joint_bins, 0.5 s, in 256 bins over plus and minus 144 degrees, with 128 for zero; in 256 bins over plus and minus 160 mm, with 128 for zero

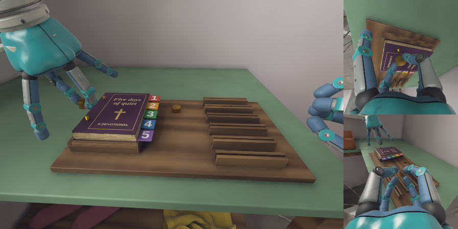R joints 22 69 -53 132 53 1 128, 364 -125 129, 43 89 -14, 68 -42 -59, 20, tips 0 -17 123, 17 0 123, 0 16 123, -17 0 123. L joints 72 69 -76 135 -112 73 156, 380 221 93, 25 -9 -96, 32 95 0, 15, tips 0 13 122, 76 0 122, 0 -15 122, -83 0 119. Torso joints 401. Base. Head 12 34. Camera 164 18 232, 82 17 -55, 20 -98 0

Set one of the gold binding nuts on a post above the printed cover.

128 128 128 128 128 128 128 40 128 128 128 128 128 128 128 128 128 128 128 128 126 128 127 128 125 127 128 1 128 128 128 128 128 128 128 128 128 128 128 128 128 128 128 128 128 128
